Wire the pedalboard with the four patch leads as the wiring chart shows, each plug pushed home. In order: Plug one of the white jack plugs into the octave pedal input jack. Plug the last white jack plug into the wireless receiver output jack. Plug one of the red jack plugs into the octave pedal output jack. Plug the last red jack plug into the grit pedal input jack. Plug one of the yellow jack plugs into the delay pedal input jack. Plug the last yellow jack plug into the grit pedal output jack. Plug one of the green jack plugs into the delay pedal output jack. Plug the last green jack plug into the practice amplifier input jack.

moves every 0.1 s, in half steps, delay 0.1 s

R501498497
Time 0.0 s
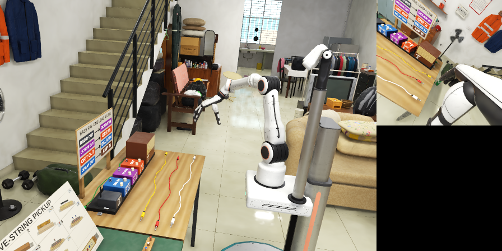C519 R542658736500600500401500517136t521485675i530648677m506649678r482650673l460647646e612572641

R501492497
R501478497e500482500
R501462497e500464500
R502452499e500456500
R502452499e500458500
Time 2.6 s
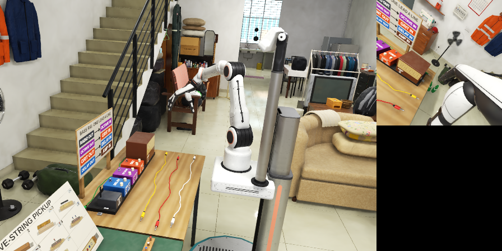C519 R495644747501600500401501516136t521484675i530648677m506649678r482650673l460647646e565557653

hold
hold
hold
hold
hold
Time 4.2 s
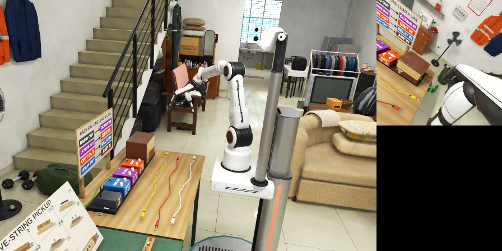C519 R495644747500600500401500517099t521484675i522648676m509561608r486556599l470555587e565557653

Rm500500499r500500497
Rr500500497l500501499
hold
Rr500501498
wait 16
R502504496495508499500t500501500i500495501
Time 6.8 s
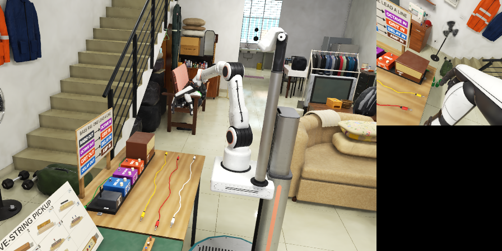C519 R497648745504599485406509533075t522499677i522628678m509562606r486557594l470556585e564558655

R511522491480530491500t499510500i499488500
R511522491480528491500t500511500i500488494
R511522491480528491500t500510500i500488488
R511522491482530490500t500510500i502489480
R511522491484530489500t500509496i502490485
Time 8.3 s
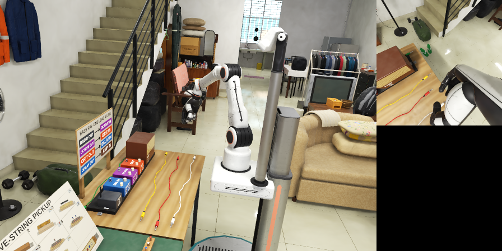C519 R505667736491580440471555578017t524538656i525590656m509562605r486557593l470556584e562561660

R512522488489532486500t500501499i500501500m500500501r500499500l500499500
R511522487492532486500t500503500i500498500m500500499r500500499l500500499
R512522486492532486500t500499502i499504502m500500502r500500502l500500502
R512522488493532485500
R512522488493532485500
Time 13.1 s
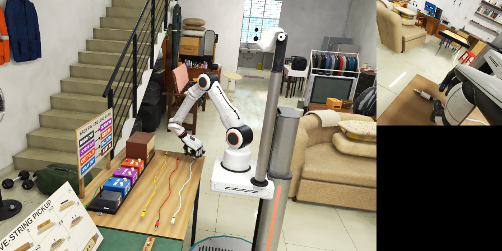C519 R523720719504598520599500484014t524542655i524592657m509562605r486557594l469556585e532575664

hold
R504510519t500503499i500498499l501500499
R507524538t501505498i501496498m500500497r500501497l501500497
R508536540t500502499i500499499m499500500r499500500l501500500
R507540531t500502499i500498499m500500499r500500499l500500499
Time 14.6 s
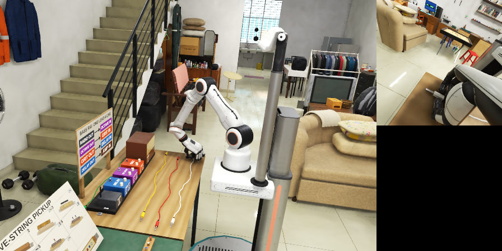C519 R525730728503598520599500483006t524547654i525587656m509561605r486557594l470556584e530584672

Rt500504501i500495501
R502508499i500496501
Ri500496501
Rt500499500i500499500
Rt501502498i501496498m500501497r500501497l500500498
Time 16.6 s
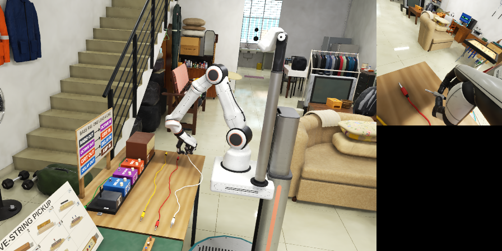C519 R505706693487598514594508533000t524552653i526581656m509564589r486561580l469559572e541561641

R449490416494464506500
R449494416492462507500
R452498417492462507500
R454502416494464506500
R452504417494464506500
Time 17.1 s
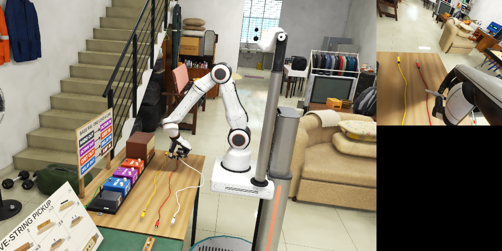C519 R491704670479598504576513563000t524552654i526580656m509564589r485561580l469559572e545557629

R453508414492462507500
R454512416492462507500
R454516416492462507500
R452520417492462507500
R450524421492464507500
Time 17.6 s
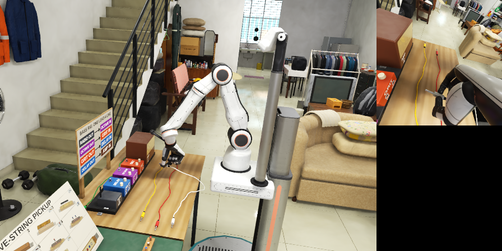C519 R478707646475597492549519585000t524552654i526580656m509564589r485561580l469559572e544557621

R446526423492464507500
R444530426494466506500
R441532433494468506500
R440532447495478503500
R445530463495488503500
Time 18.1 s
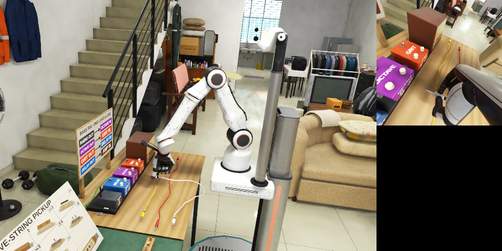C519 R462715625476595481520524595000t524552654i526580656m509564589r485561580l469559572e535561615

R456524478
R468516489
R482506497
hold
R499498503t503515493i503485492
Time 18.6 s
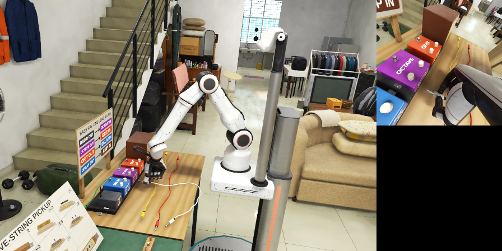C519 R453720620476595479516526595000t524552654i526580656m509564589r485561580l469559572e526567612

Rt503511495i502489494m500501499r500501499l500501499
Rt502507498i501493497r500501498
Rr500500499
Rl501499500
hold
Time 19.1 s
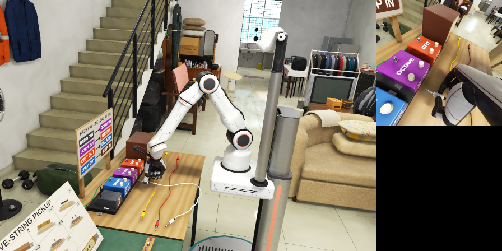C519 R453720620475594478516526595000t525551654i526581657m509565588r486561579l468560571e526567612

hold
R502498503
hold
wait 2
R491496505501504497500
R482494509499508494500
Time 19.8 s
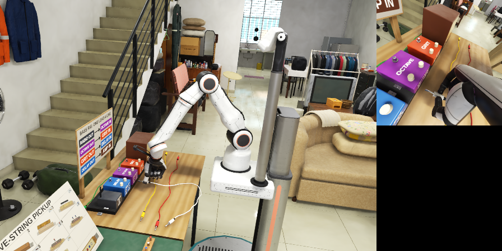C519 R453720621475594478516526595000t525551655i526581657m509565588r486561579l469559572e526567612

R486496508t502509496i502491495m500499501
R496498505t502511495i502490494
R499496503t502510496i502490495
Rt502508497i501492496
R501498502
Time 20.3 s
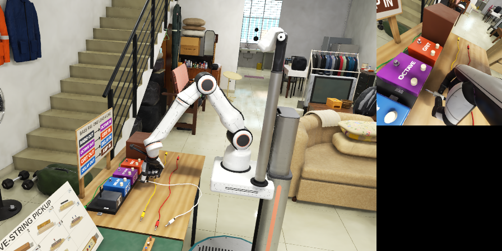C519 R450720622477595479520526594000t525551654i526581657m509564589r486561579l469559572e524568613

hold
hold
R497500502
R489500502501498502500
R488500503
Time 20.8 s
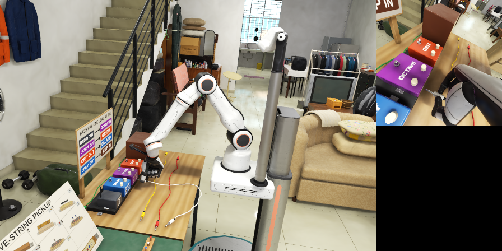C519 R449720622477595479520526594000t525551654i526581657m509564589r486561579l469559572e524569613

R489498502
R490498503
R492498502
hold
hold
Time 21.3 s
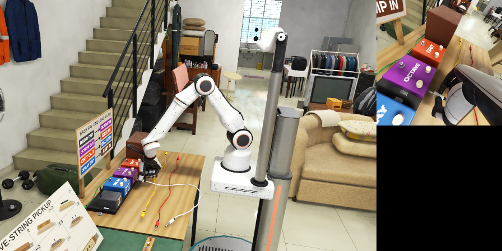C519 R446720623477595479519526595000t525551654i526581657m509564589r486561579l469559572e523570613

hold
R494498501
R488498503
R486498504
R485498502t502506498i501494497
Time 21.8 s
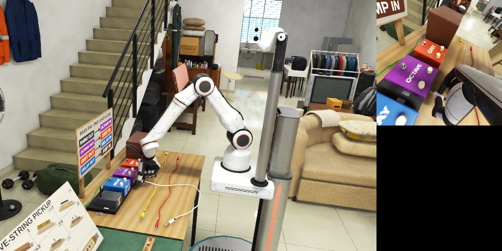C519 R444720623477595479519526595000t524551654i526581657m509564589r486561579l469559572e522570613

R489498502t501502499i500498499
Rt501499500i500501500
R501498502t501499500i500501500
Rt501498500i500502500
R503500501t500498500i500502500
R509500499t500496500i499504500
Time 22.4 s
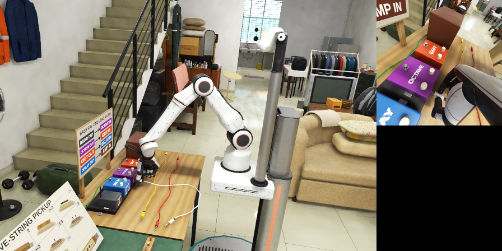C519 R443720623477595479519526595003t525549655i526583657m509564589r486561579l469559572e521571613

R530500496
R545500494t500504500i501496500m499498517r500496515l501496513
R535500495t500507500
Ri501494500m500500512l501498510
R499498503t499504500i500494500
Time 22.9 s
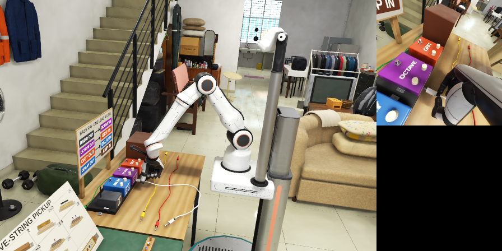C519 R450720622476595479519526595000t525552655i526582657m508561604r486557592l469555584e524569612

Ri500494500
R499498503t500498500i500499499
R498498501t501506497i501492496m500500499r500500498l500500499
R492498502t502514493i503486492m500500495r500500496l501500496
R488498503t503519490i504481489r500500496
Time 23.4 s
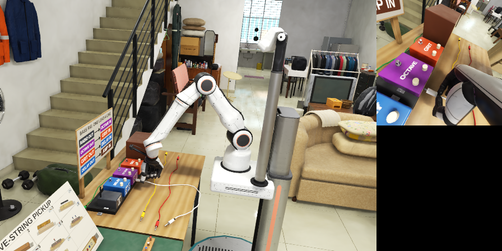C519 R449720622477595479519526595000t524553654i526577657m509562604r486557593l469556584e524569612

R482496501m500500495r500500496l501501496
R479494501m500500496r500500496l501501496
R479496501m500500496r500501496
R482498501m500500496r500501496l500501497
Rm500500496r500501496l500501497
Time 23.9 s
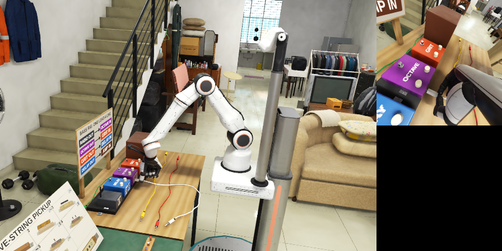C519 R446720623477595479520526595000t522555654i526576656m509562596r486557586l470557577e523570613

Rm500500496r500501496l500501497
Rm500500496r500501497l500501497
hold
R490496499m500501497r499502498l500501498
R487494501
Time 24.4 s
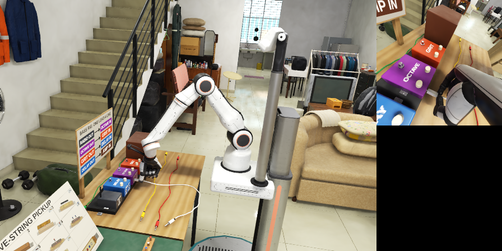C519 R446720623477595479520526595000t522555653i526576656m510562590r486559581l469558573e522570613

R484492500
R486494499
R489498497
R489500497
R489500497
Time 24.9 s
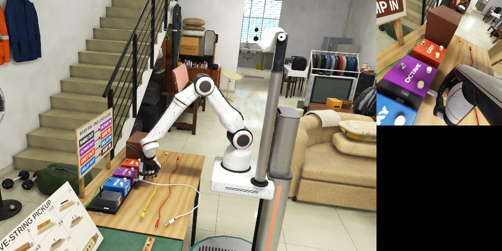C519 R445720623477595479520526595000t522555653i526576656m510563589r486560580l469559572e522570613

R491500501
R490500503
R490498503
R490496503
R491494501
R490494499
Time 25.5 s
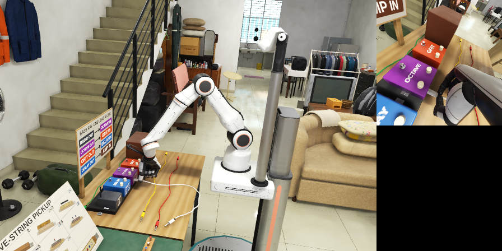C519 R445720623477595479520526595000t522555653i526576656m510563589r486560580l469559572e522570613

R496496498
R501500497
R503500498
hold
R498500501
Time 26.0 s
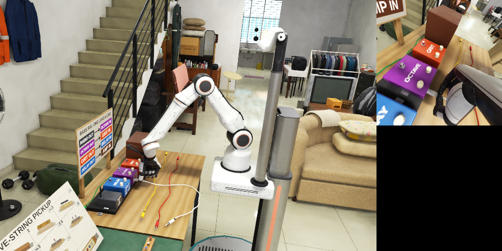C519 R445720623476595479520526595000t523555653i526576656m510563589r486560580l469559572e522570613

R494500501t504517492m500501500r500501499
Rt503512494i502489493m500500503r500500502l501499502
R497498499t502502499i500499498m500499506r500499505l501497508
Rt501495501i499507500m499498513r500499509l501498507
R500500500t501494501i499507500m499499508r500498506l501498509
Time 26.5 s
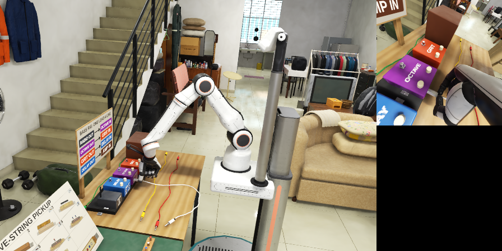C519 R445720623477595479520526595000t523554654i526577656m510563592r486560582l469557575e522570613

Rt501494501i499507500r500499503
Rt501498500i500502500m500500503r500500503
Rm500500503r500500503l500500502
Rt500501500m500500503r500500503
R503496501t500497500i500502500m500500503r500500502
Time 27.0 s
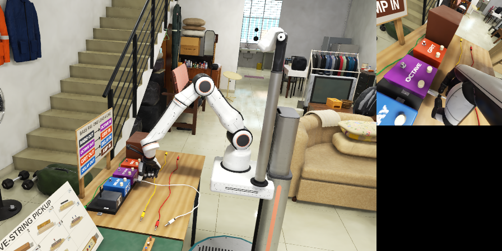C519 R445720623477595479519526595003t525549654i526585656m509561602r486558591l470555584e522570613

R503492501t500493500i499506500m500501503r500499502
R504486500i499506500
R512474497
R521462492500498500500
R537450480503492501500
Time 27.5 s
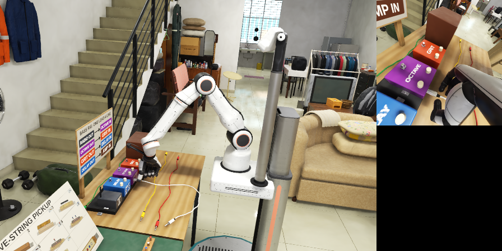C519 R446717622477595479519526595013t525542654i525591656m509562606r486557593l469555585e524568613

R549444466504482502500
R558448449507474503500
R559462436508468502500
R558476425508464502500
R556486422507464503500
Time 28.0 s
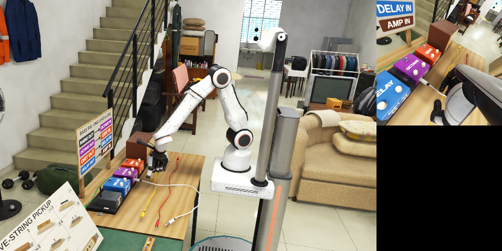C519 R459704611478595480500521598014t525542654i525591656m509562606r486557593l469555585e542559610

R556494419507464503500
R553500421505464501500
R553504421505464501500
R555506425507466503500
R556510426507466503500
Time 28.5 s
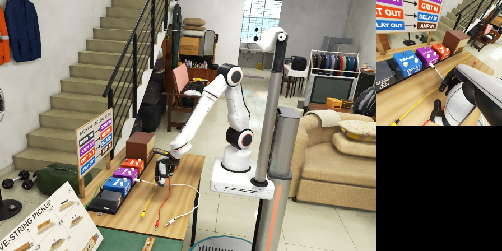C519 R473703589482596481467513594014t525542654i525591656m509562606r486557593l469555585e553555605

R556512426505466501500
R557516428505466501500
R555520429505464501500
R555528432505464501500
R549534435504466500500
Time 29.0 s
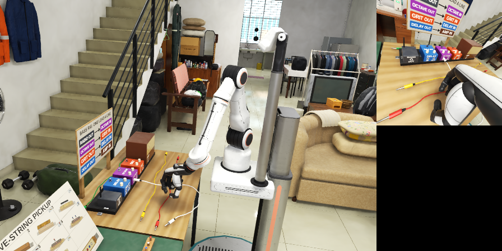C519 R488707569484597484439503579014t525542654i525591656m509562606r486557593l469555585e558556598

R540542443503474501500
R529544455501480502500
R516538472500488500500
R505530485499494498500
R501518495
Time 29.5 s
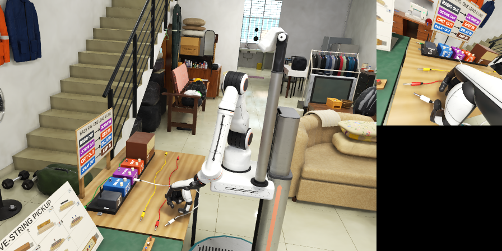C519 R498717555486598485423499564014t525542654i525591656m509562606r486557593l469555585e556561584

hold
hold
hold
R488512488t500502500i500498500
R477526477500498500500
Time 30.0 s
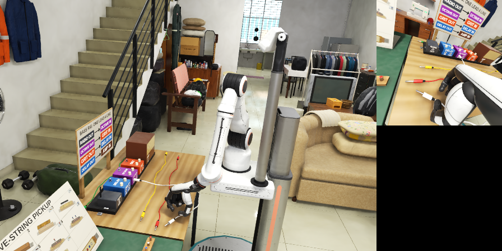C519 R498720554487598484423500563014t525542654i525591656m509562606r486557593l469555585e555563582

R476536475
R483538484498498501500t500503500i500497500
R493532492t500504500i501495500
R497524499
R500512500t499503500i500495500
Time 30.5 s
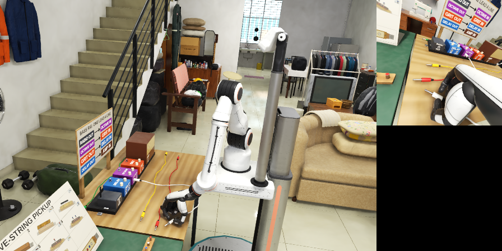C519 R493729549487598484422500562008t525546654i525588657m509562606r486557593l469555585e549570574

R500504500i500496501
Rt500502501i500496501
Rt500502501i500496501
Rt500499500i500499500
Rt500502499i500497498m500500498r500500499l501500498
R501504502t501506497i501494496m500499495r500500496l501501496
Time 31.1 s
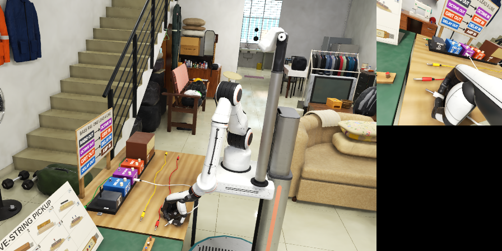C519 R493730549487598483422500562002t524549654i526582657m509562606r486557593l469555585e549571573

R501492502t501512495i502489494r500500496
R500478504t502516493i503485492m500500495r500500496l501501496
R497458507499506498500t502514494i503487493m500500495r500500496l501501496
R491446508496514498500t502510497i502490496r500501496
R479444512493524497500t501507498i501493497m500500496r500501496l500501497
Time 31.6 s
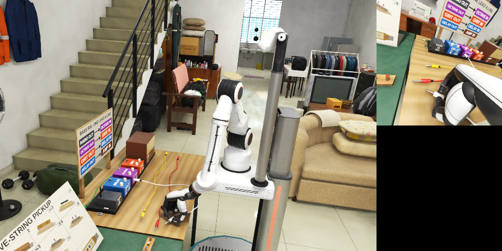C519 R493725549487598483423500563000t524551653i527580655m509562598r486557588l470557579e550568576

R470450516493530497500t502509497i501491496m500500496r500501496l500501497
R459458518492532495500t502511495i502489494m500500496r500501496l500501497
R451462520492534495500t502513494i502487493m500500496r499501496l500501497
R446470523492536495500t502515493i502486492m500501497r499501497l500501497
R442476524492536498500t503517492i503484491m500502498r499502498
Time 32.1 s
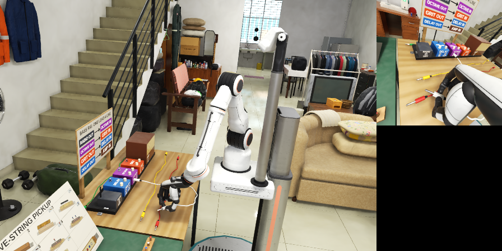C519 R484713553485597480443508582000t524551654i527580656m509562592r486559581l469559574e551562586

R442486524492534498500m500502498
R440494525492534498500t503517492i502483491r500502499
R443502525493534497500
R441508526493536497500
R445516524492534498500
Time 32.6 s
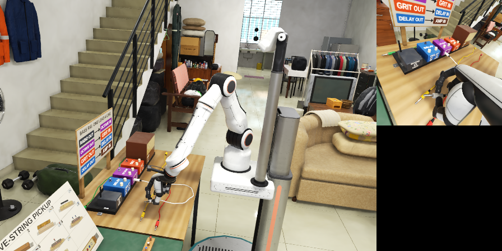C519 R467710559481596479474516595000t523551654i536577655m509564589r486561579l469559572e542565588

R445520524492534498500t507517492
R447522520492534498500
R448524518492532498500
R451524516493526497500t507518491i493485491
R454520514495518499500
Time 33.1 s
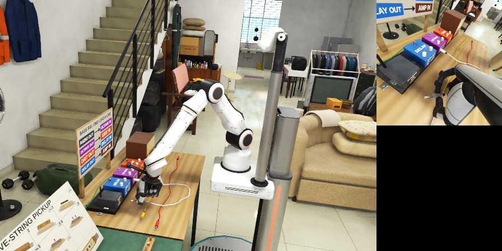C519 R451716565477595478506524597000t523552654i537576655m509564589r486561579l469559572e528574587

R461516509497510502500
R474510507t506519490i503485492
R487502506
R495498503500500500500t505517491i503487492
Rt504512494i502491495m500501499r499501499l500501499
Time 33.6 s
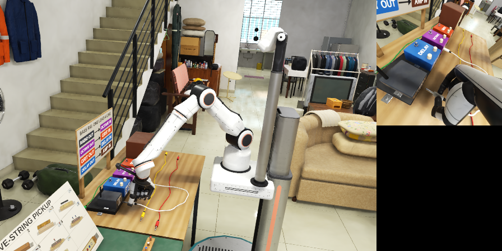C519 R442720567476595478515526595000t526551654i526579657m509564589r486561579l469559572e521580587

Rt502508496i501494497
hold
Rt500508497m500499500l501499500
R503498501500498500500m500499501l501499501
R500498504501490502500
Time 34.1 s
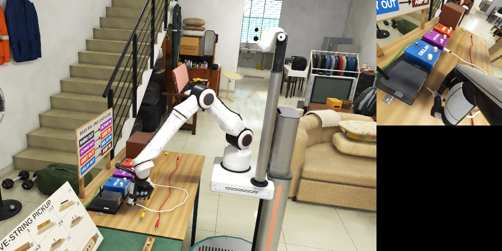C519 R442720567476595478516526595000t528551654i526580657m509565588r485561578l468560571e521580587

R497498507499482503500
R496496505498486501500t501509496i502492496
R498496504500494500500t501511495i502490494r500500501
Rt501510496i502491495r501500500
Rt500508497i501493496
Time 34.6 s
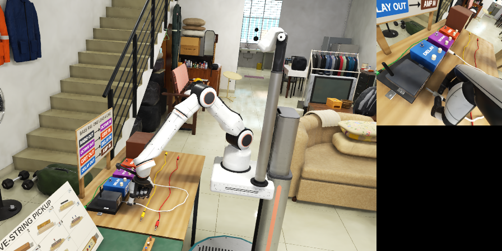C519 R441720567478594476506526596000t527551654i526580657m509564589r485561579l469560572e522579588

hold
Rr499500500
hold
hold
R495496503
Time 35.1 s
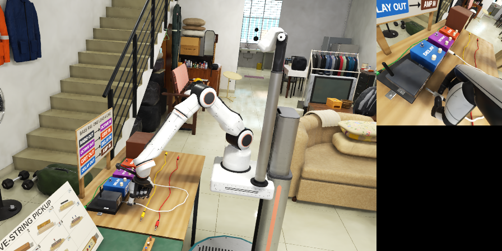C519 R441720567477594476506526596000t526551654i526580657m509564589r486561579l469559572e522579588

R489496505
R488496503
R489496502
R489496502
R493498504
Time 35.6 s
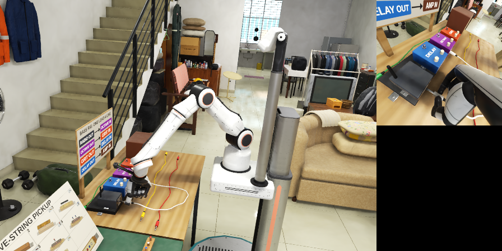C519 R438720568478594476506526596000t526551654i526580657m509564589r485561579l469559572e520580588

R497498502
hold
hold
hold
R494498501
R488498503
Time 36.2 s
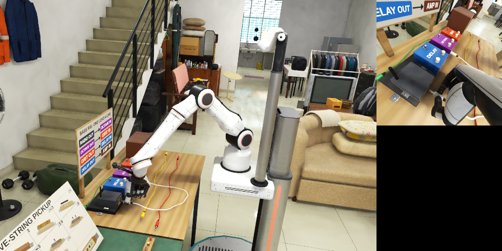C519 R437720568477594476506526596000t526551654i526580657m509564589r485561579l469559572e520580588

R486498504
R486496504t500506497
Rt501502499i501497499
R497498502t501499500i500501500
R501498502t501499500
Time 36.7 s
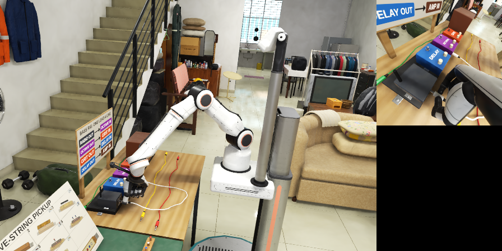C519 R434720568478594476506526596000t526551654i526580657m509564589r485561579l469559572e518582588

R503498501t500498500i499502500
R504498502t500498500i499502500
R510498501t500495500i500506500m500499503r500499502l500499502
R528500497t499496500m500499508
R544502492t498504500i500496499m500498516r500496514l502496512
R535502495t498507500i500494499l502497511
